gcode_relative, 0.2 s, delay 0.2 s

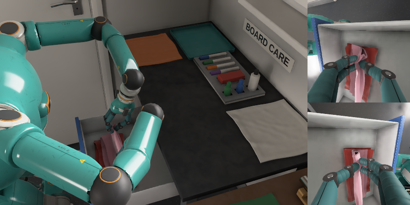R 389 -232 775, -38 0 -93, -93 -2 38, 0, tips 0 -7 143, 12 8 145, -12 8 146. L 383 -38 766, -37 0 -93, 93 1 -37, 2, tips 0 9 143, 12 -10 146, -12 -10 146. Base. Camera 305 -833 1622, 21 70 -68, 96 -29 -1

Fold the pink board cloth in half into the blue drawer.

T1 G91 G1 X8.8 Y0.5 Z-11.1 A0.2 B-0.9 C0.0 S0.0
T2 G91 G1 X7.6 Y0.5 Z-9.3 A0.3 B-0.9 C-0.2 S0.0
